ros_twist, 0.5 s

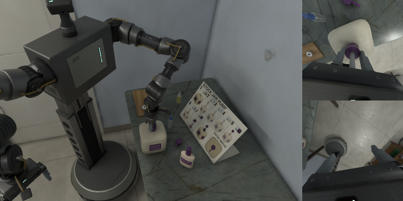R 364 -518 464, 0 0 -100, 0 -100 0, 110. L 414 121 180, 0 0 -100, 21 -98 0, 43. Base. Camera 853 -550 1189, -39 59 -71, 83 56 0

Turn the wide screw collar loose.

right_twist: {linear: {x: 0.000, y: 0.000, z: 0.000}, angular: {x: 0.00, y: 0.00, z: 0.00}}
right_gripper: {position: 0.110}
left_twist: {linear: {x: 0.000, y: -0.001, z: 0.000}, angular: {x: 0.00, y: 0.00, z: 2.05}}
left_gripper: {position: 0.032}
cmd_vel: {linear: {x: 0.000, y: 0.000}, angular: {z: 0.000}}
